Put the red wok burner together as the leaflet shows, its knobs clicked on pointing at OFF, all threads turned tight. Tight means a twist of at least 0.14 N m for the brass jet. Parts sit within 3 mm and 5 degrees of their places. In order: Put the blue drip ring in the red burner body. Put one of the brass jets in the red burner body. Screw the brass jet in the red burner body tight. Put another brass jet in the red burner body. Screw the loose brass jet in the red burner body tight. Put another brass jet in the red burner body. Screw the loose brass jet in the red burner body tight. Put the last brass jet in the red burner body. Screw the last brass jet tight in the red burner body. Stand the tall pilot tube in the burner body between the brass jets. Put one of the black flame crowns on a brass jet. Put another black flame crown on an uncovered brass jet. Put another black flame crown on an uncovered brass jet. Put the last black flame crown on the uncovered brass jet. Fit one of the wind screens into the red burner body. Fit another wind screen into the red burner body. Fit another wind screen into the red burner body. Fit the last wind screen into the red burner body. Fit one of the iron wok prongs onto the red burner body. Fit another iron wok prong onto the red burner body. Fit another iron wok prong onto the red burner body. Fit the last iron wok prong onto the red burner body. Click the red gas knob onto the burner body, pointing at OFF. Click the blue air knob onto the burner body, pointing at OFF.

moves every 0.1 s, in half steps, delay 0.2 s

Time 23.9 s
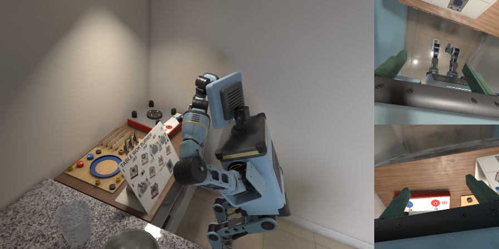C533 R537669547500600500469500405110e585639601 L527665459501600500530499595110e518638388

hold
R500496500e491506502 L500496500
R502484499e477516506 L502486499e488502507
R502472499e468514505 L503472500e483498514
R500460500e470504501 L500460500501500502500e485484514
R502450499501500502500e475490497 L502450499e491472512
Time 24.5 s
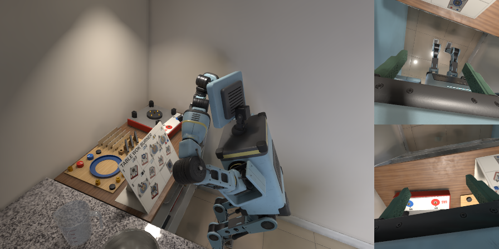C533 R538665547500600500469500405110e581641602 L528661458501600501530499595110e516638389

R502444499e487472493 L503444500e495466514
R502450499e499462493 L503450500e499466511
R502460499e506462498 L502460499e501468504
R502462499498500501500e509460498 L502462499e504464502
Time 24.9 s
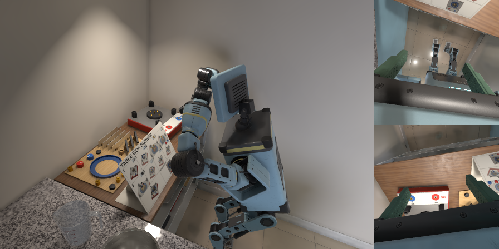C533 R538653547499600501469500405110e577636600 L528650458500600501530499595110e515631392

R502458499e510458497 L500460500500500503500e506462501
R501458502e509458495 L500458500e507462502
R500458500501500502500e508458494 L503458500e507464502
R502458499e509458493 L502458499e508462501
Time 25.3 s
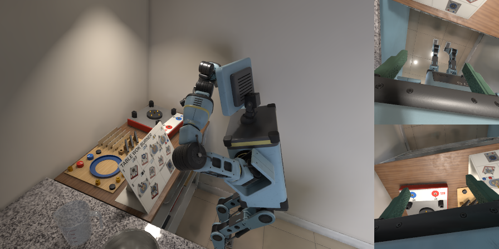C533 R538644547498600500469500405110e579627600 L528640458499600501530499595110e516623392

R502456499e513454490 L500456500e513460500
R500462500e513460490 L500464500e513464497
R498466501e511464489 L500466500e515464496
R496470501499500498500e516462488 L497468500e521464494
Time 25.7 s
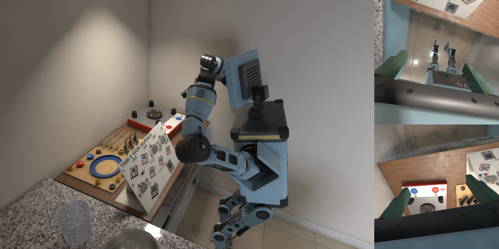C533 R539635547498600501469500405110e582618598 L529631458499600501530499595110e518614392

R496484501e519468488 L494482502500500497500e521472494
R494500502500500497500e509486493 L491498502499500496500e512488496
R494506502500500497500 L491504502
L496508501
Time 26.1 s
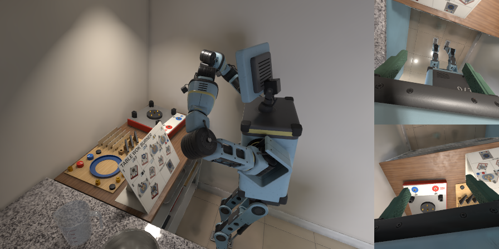C533 R538630547499600500469500405110e585611595 L528626458500600501530499595110e523608391

hold
hold
L504496499500500500500
E507500
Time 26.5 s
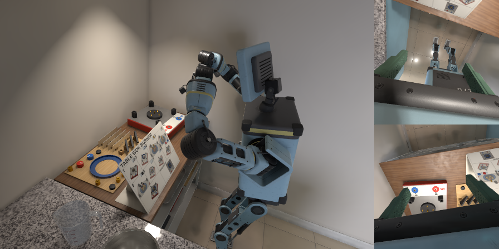C533 R537631547500600500469500405110e585612595 L527627459501600501530499595110e522609391

E526501
E554502
E584504
E612505
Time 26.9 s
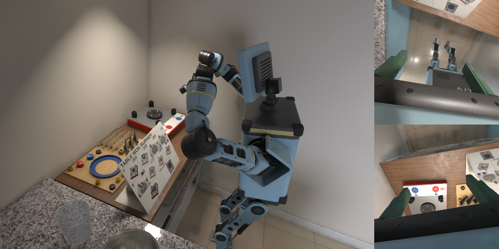C533 R537631547500600500469500405110e585612595 L527627459501600501530499595110e522609391

R500498500 E635506
E651507
E660507
E660507
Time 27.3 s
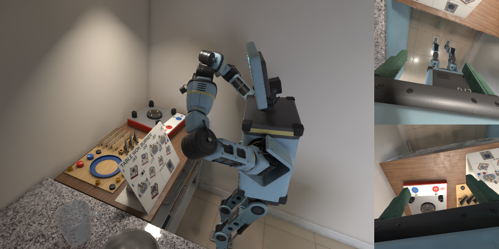C533 R537631547500600500469500405110e585612595 L527627459501600501530499595110e522609391

E652506
E635506
E612505
E584503
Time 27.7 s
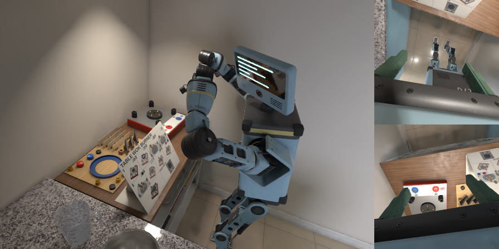C533 R537631547500600500469500405110e585612595 L527627458501600501530499595110e522609391

E551502
hold
hold
hold
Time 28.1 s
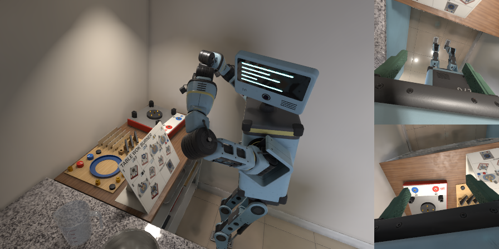C533 R537631547500600500469500405110e585612595 L527627459501600501530499595110e522609391

hold
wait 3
B501500503
B503501510
B506503519
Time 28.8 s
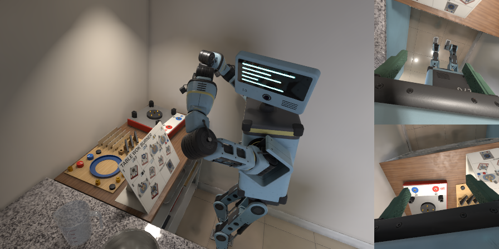C533 R537631547500600500469500405110e584612595 L527627458501600501530499595110e522609391

B508505527
B510506535
B513507543
B515508550
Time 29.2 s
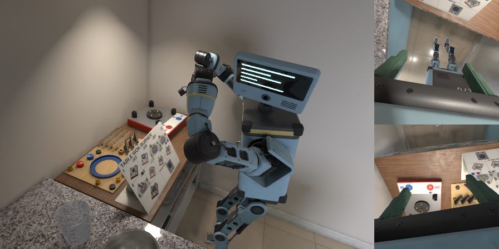C533 R528631540500600500477500403110e571612591 L525627451501600501522499597110e525609383

B516509556
B518510562
B520511567
B521512572
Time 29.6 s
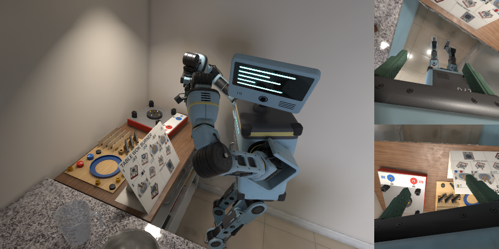C533 R510631522500600500493500400110e544612580 L522627434501600501506499600110e534609367

B522512575
B522513578
B523514580
B524514581
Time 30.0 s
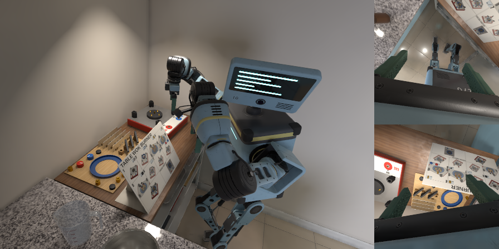C533 R491631494500600500516500401110e511612558 L523627410501600501483499598110e550609348

B523513581
B523513580
B523513579
B522513576
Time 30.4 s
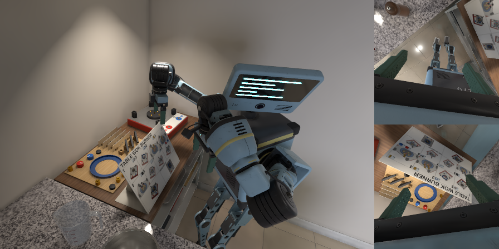C533 R478631458500600500540500408110e482612526 L530627386500600501459499591110e571609332

B521513573
B520512569
B518510564
B517509558
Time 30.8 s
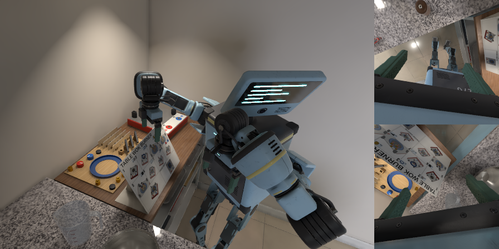C533 R475631424500600500560500420110e463612491 L542627365500600501439499579110e594609323

B515508552
B513507545
B511506538
B509505530
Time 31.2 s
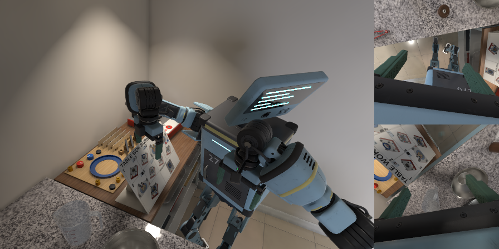C533 R477631401500600500572500431110e454612464 L552627353500600501427499569110e611609319

B507503522
B504502513
B502501505
hold
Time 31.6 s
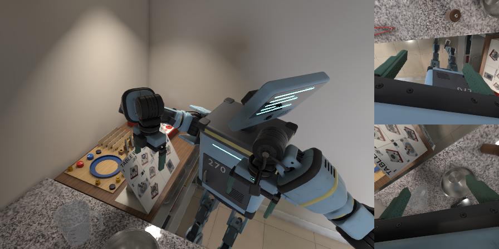C533 R479631390500600500577500436110e452612452 L558627348500600501422499563110e619609319

hold
hold
hold
hold
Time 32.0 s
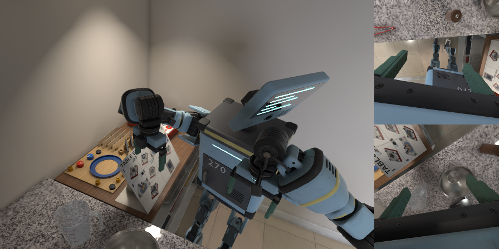C533 R479631390500600500577500436110e452612452 L558627348500600501422499563110e619609318

E490500
E473501
E449502
E424503
E400504
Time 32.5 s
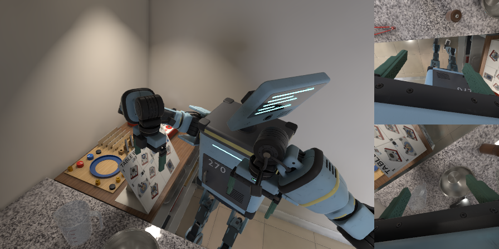C533 R479631390500600500577500436110e452612452 L558627348500600501422499563110e619609318

E378505
E359506
E344507
E332507
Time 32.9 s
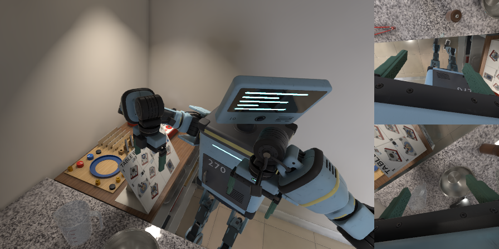C533 R479631390500600500577500436110e452612452 L558627348500600501422499563110e619609318

E325507
E322507
E323507
E328507
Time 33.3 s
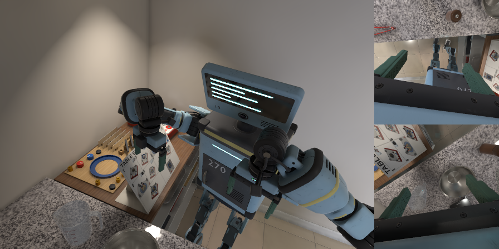C533 R479631390500600500577500436110e452612452 L558627348500600501422499563110e619609318

E338506
E352506
E370505
E391505
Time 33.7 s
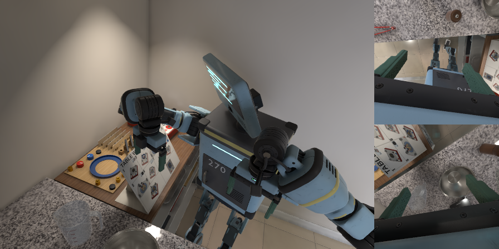C533 R479631390500600500577500436110e452612452 L558627348500600501422499563110e619609318

E414504
E439503
E464501
hold
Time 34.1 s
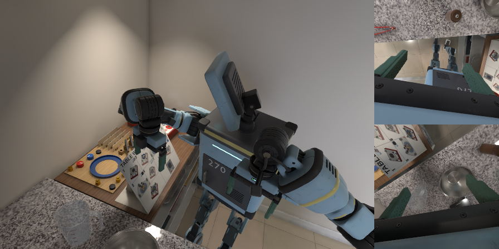C533 R479631390500600500577500436110e452612452 L558627348500600501422499563110e619609318

hold
hold
hold
hold
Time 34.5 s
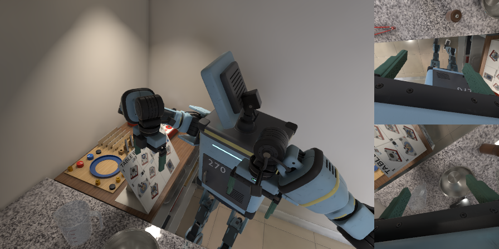C533 R479631390500600500577500436110e452612452 L558627348500600501422499563110e619609318

hold
R477504534500528500460e493486551 L500506500
R454510570500556500460e491472602 L500512500e510494502
R442510588500574500460e497468625 L499512503e514492503
R441512591500586500460e503480618 L500512504e510494502
R442512588500590500460e499506605 L500512500e509498501
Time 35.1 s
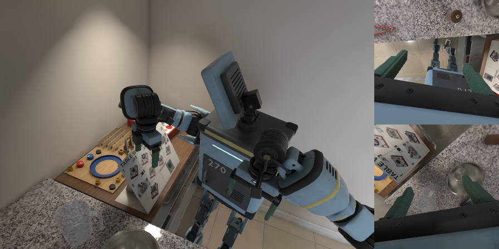C533 R473633400500600500556500417082e451607470 L558629348500600501422499563110e621608319

R441512586500592500460e497526595 L501512497e512496502
R441514586500592500470e498536586 L499514498e512492503
R440514589500590500500e502540582 L500514500e511492504
R442516588500590500500e505544576 L500512500e508494503
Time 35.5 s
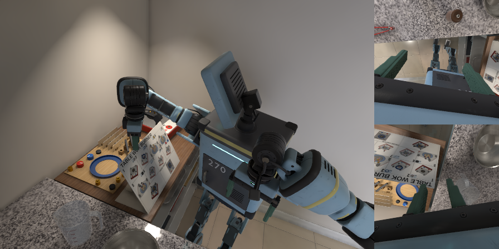C533 R461636419500600500491500400024e451611491 L558632348500600501422499563110e623607319

R443518585501590502500e511542571 L500512500e512496502
R450518576503580501500e517530565 L500512500e508494503
R455516567500570500500e521518559 L500510500e507496501
R462514558501560502500e521514550 L500508500e504500500
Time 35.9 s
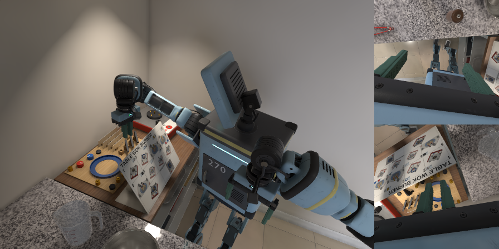C533 R448640438500600500430500428016e453620508 L558635348500600501422499563110e625606320

R477510534501538502500e512508528 L499512498e504502498
R491504510 L501512497
hold
hold
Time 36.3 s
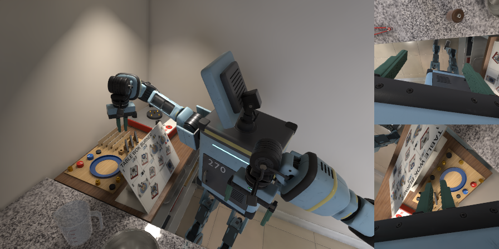C533 R442642448500600500409500458016e456622514 L558637348500600501422499563110e626606320

hold
hold
hold
hold
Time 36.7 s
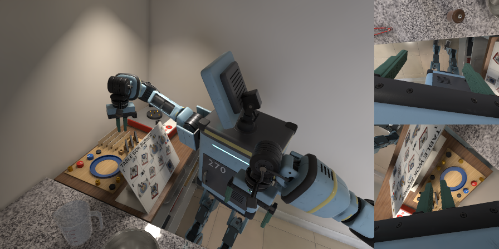C533 R442642448500600500409500458016e456622514 L558637348500600501422499563110e626606320

hold
R499504498499502498500
R496508495498506496500
R493514494498508496500
R491520493496512495500
R488526492495514493500
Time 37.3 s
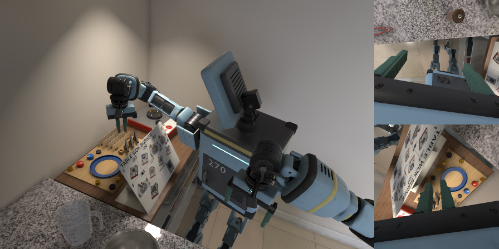C533 R441644447501600499408501460016e456623514 L558637348500600501422499563110e626606320

R487532490497518493500e490524498
R484538489497522493500
R481544491496524491500
R479546492493528490500
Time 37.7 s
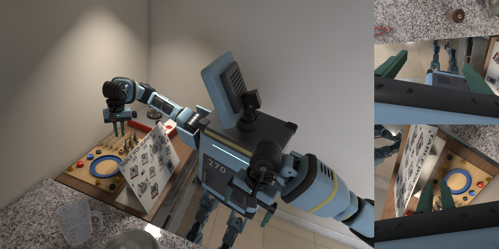C533 R439650445506600496404505471016e455627514 L558637348500600501422499563110e626606320

R480552493495532489500
R478556499497534488500e499532509
R475560502497536488500e501536508
R474564505498540490500e505536511
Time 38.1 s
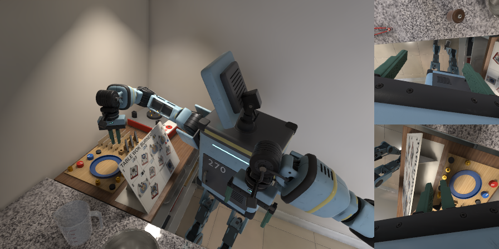C533 R434661444513599491401512493016e454633515 L558637348500600501422499563110e626606320

R474564511500542489500
R474568520502544488500
R472570525502546490500
R470570532503548492500e515524524
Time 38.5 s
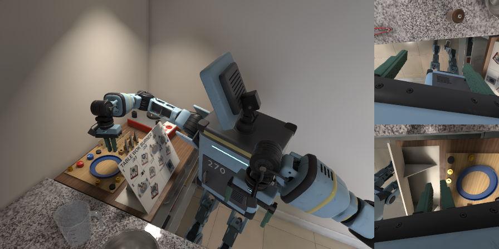C533 R428675445518597486405521524016e455640519 L558637348500600501422499563110e626606319

R471570539506548493500e516518526
R472568547506548493500e518520527
R473568553508548494500e518522527
R473560558510548498500e520500526 Le499500498
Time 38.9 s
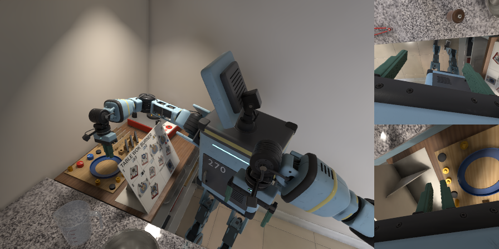C533 R422690453519597482422526557016e459645524 L558637348500600501422499563110e626605320

R474554561511546500500e520490526 Le499500498
R474560576513552499500e525490528 L500500500
R470560591515558500500e529490531
R471546591514552503500e528482529
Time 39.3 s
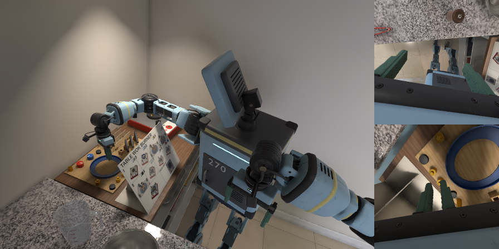C533 R418702463516597483443523579016e463646528 L558638348500600502422499563110e626606320

R480536576512540503500e520486522
R483526566513534505500e519488518
R486522563513532505500e515488515
R489520559511528504500e511486510
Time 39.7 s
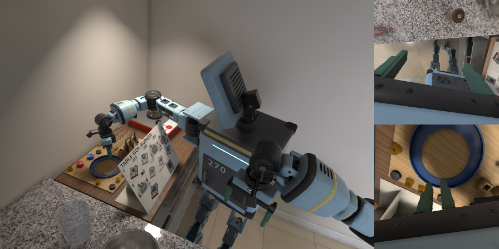C533 R412711482508599488475513596016e468642534 L558637348500600501422499563110e626605320

R486510554509524505500e514482512
R490512548509520505500e507486506
R491506539507516506500e507488506
R494504531506512504500e503490503
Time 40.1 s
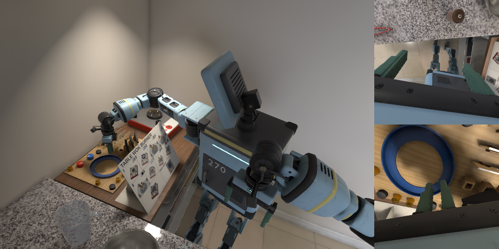C533 R409714495503600496495505600016e470639536 L558637348500600501422499563110e626606320

R495502524505510502500
R496500515503506503500
R499500507
R501500502
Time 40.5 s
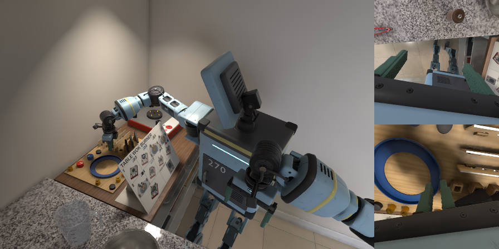C533 R407715501500600499504501600016e471638537 L558637348500600501422499563110e626606320

hold
R500500500
hold
R498512501500502500500
R496536502
R497554503
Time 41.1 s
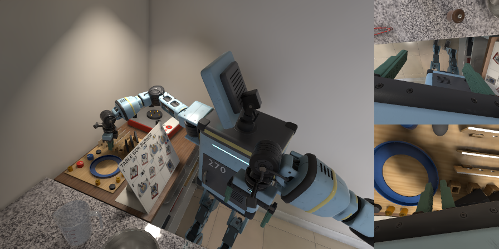C533 R407715501500600500504500600016e471638537 L558637348500600501422499563110e626606320

R497558503
R496554502
R498544501500500500500
R500532500
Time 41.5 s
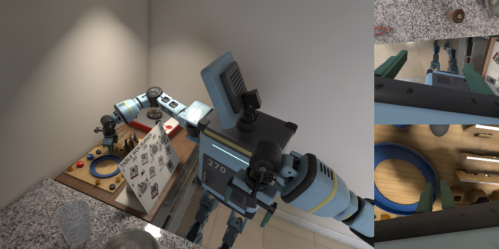C533 R407726502500600500505500600016e468640534 L558637348500600501422499563110e626606320

hold
R500502500
hold
hold
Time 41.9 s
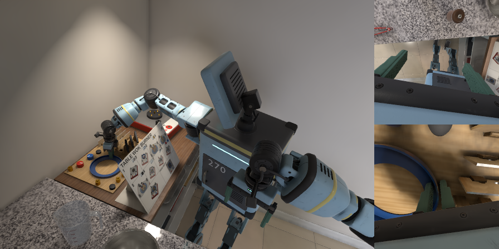C533 R407732502500600500505500600016e466640532 L558637348500600501422499563110e626606320

R500500500500500500484
hold
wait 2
R500490500
R500468500
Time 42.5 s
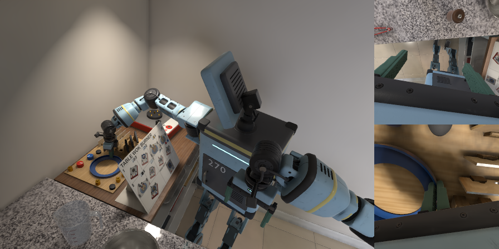C533 R407732502500600500505500600004e466640532 L558637348500600501422499563110e626606320

R502440504500492500500
R506418513500474500500
R511410535500458500500e541482535
R520418566500448500500e556484544
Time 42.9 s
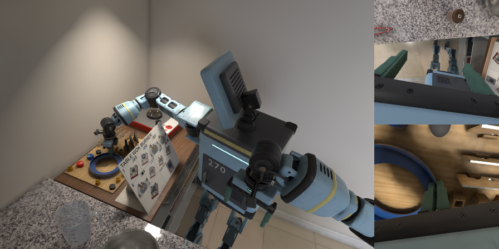C533 R407723503500600501500499600004e470637536 L558637348500600501422499563110e626606320

R529436592497442499500e565478544
R536458609499440498500e565476540
R536472615500440500500e565482535
R536478615500440500500e562490532
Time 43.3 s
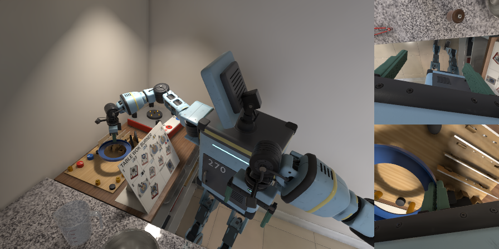C533 R412707519500600500460500592004e483633545 L558637348500600501422499563110e626606320

R538482614500440500500e558496527
R536480615500440500500e553498523
R536480615500440500500e545500518
R539478616499440498500e539504514
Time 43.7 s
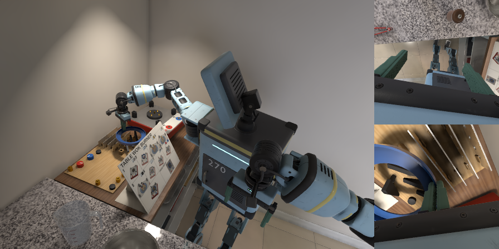C533 R420702544499600500423499564004e496632551 L558637348500600501422499563110e626606320

R539478616501440497500e531506511
R537480617502438499500e520508507
R536480615500440500500e511510504
R536480615502440499500e500510500
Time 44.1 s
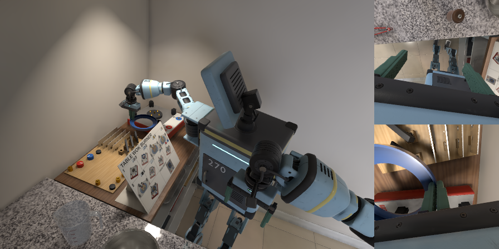C533 R429698570500600500403500523004e504633554 L558637348500600501422499563110e626605320

R536490609502440499500e487516499
R533514601502442499500
R525538583502450499500
R512556547502462499500
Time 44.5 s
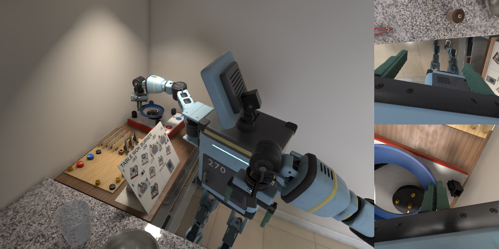C533 R437696594499600499402499478004e502637554 L558637348500600501422499563110e626606320

R503552518503474497500
R500528504
R498506501502498499500
hold
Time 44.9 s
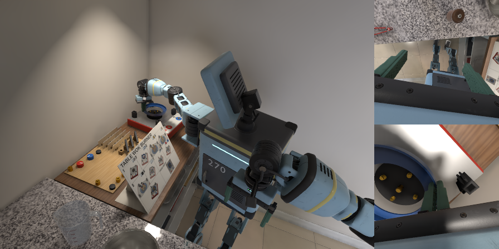C533 R440706603500600500411500454004e497643552 L558637348500600501422499563110e626606320

hold
R501508497
R500518496501500497500
R500520496
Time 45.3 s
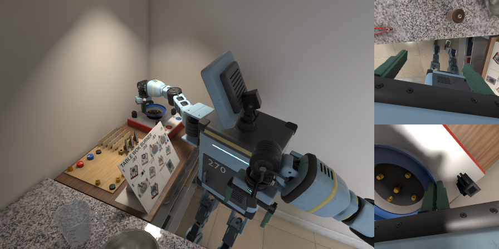C533 R440707603499600500411499455004e497644552 L558637348500600501422499563110e626606320

R499518498
R502518499
R502516499
R500512500
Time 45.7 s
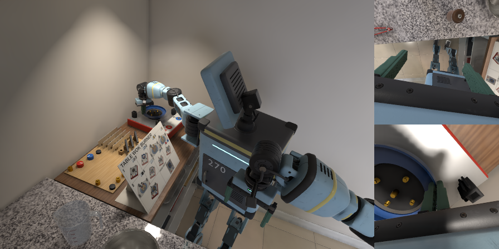C533 R440711603500600500411500455004e497646552 L558637348500600501422499563110e626606320

R500512500
R500514500
R500514500
R500512500
